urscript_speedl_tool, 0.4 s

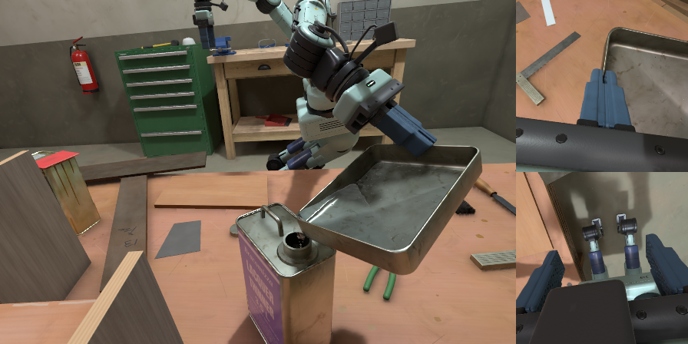R -207 34 1268, 0 100 0, 9 0 100, 94. L 218 160 370, 63 55 -55, -74 21 -63, 2. Camera 520, -4 45 89, 100 8 0

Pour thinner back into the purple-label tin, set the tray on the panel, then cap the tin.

speedl(in_tool([0.000, 0.000, 0.000, 0.00, 0.00, 0.00]), a=5) # right
rq_move(0) # right
speedl(in_tool([0.002, -0.002, -0.004, 0.01, 0.01, 0.01]), a=5) # left
rq_move(255) # left
